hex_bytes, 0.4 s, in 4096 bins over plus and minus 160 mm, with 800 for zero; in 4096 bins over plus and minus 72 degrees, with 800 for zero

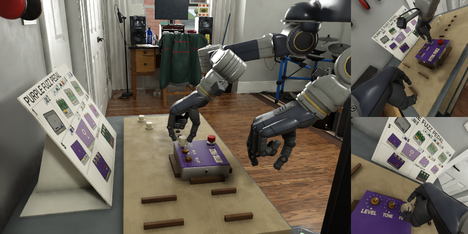R 23 320 715, -3 100 0, -99 -3 14, 15, tips 15 26 124, 15 69 126, 7 43 73, -10 41 64, -21 39 59. L 190 274 494, -3 100 1, 97 3 -25, 16, tips 15 -25 124, 15 -69 126, 6 -43 74, -10 -40 66, -21 -39 59. Base. Camera 405, 0 34 94, 100 -1 0

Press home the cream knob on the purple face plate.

7FF7EC739821806800D7F800800800800800800800800800800800800800800800800800800800800800D49800800800800800800800800800800800800800800800800800800
